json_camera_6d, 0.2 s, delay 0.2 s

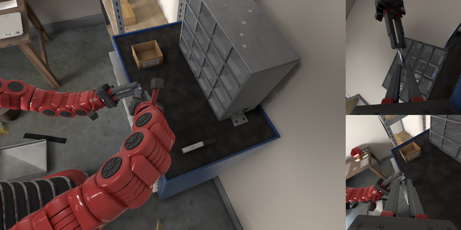R -97 -67 627, -25 -44 86, 89 25 39, 17. L -124 -92 685, 91 -22 -35, 40 68 61, 12. Camera 699, 8 -43 -90
{"right": {"position": [-0.097, -0.067, 0.627], "rotation": [0.384, -0.861, -0.334, 0.889, 0.247, 0.385], "gripper": 0.017}, "left": {"position": [-0.124, -0.092, 0.685], "rotation": [-0.103, 0.699, -0.708, 0.397, 0.681, 0.615], "gripper": 0.012}}

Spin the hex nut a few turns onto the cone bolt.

{"right": {"position": [-0.097, -0.067, 0.626], "rotation": [0.725, -0.674, -0.141, 0.641, 0.586, 0.495], "gripper": 0.032}, "left": {"position": [-0.124, -0.091, 0.685], "rotation": [-0.099, 0.698, -0.709, 0.394, 0.682, 0.616], "gripper": 0.000}}
